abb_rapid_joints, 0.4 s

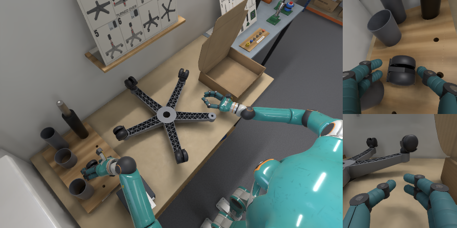R joints 21 50 -26 110 145 25 -9, 575 -252 57, 96 23 -13, 23 -97 1, 13, tips 0 -16 146, 12 15 147, -12 15 147. L joints 53 43 -15 85 13 -77 107, 684 399 76, 64 34 -69, 7 -92 -39, 63, tips 0 40 146, 12 -40 147, -12 -40 146. Torso joints 436. Base. Camera 311 385 943, 31 -41 -86, -73 -68 6
T_ROB_R: MoveAbsJ [21.4,50.1,-25.9,110.4,144.8,25.3,-9.1], vmax, fine, tool0;
T_ROB_R: g_MoveTo 13.4;
T_ROB_R: Set_thumb [0.0,-15.8,145.7];
T_ROB_R: Set_index [11.5,14.8,146.6];
T_ROB_R: Set_middle [-11.5,14.5,147.1];
T_ROB_L: MoveAbsJ [53.0,43.0,-14.8,85.1,13.3,-77.2,107.0], vmax, fine, tool0;
T_ROB_L: g_MoveTo 62.8;
T_ROB_L: Set_thumb [0.0,40.2,145.9];
T_ROB_L: Set_index [11.5,-39.7,146.6];
T_ROB_L: Set_middle [-11.5,-39.8,146.5];
Set_torso [436.1];
Set_base [0.0,0.0,0.0];

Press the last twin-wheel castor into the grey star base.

T_ROB_R: MoveAbsJ [1.5,47.7,-20.2,125.8,134.2,25.8,-8.6], vmax, fine, tool0;
T_ROB_R: g_MoveTo 13.6;
T_ROB_R: Set_thumb [0.0,-15.9,145.8];
T_ROB_R: Set_index [11.5,15.3,147.2];
T_ROB_R: Set_middle [-11.5,14.0,146.5];
T_ROB_L: MoveAbsJ [52.4,42.2,-15.1,83.3,12.3,-74.9,107.2], vmax, fine, tool0;
T_ROB_L: g_MoveTo 63.0;
T_ROB_L: Set_index [11.5,-39.8,146.5];
T_ROB_L: Set_middle [-11.5,-39.9,146.4];
Set_base [0.0,-0.1,0.0];
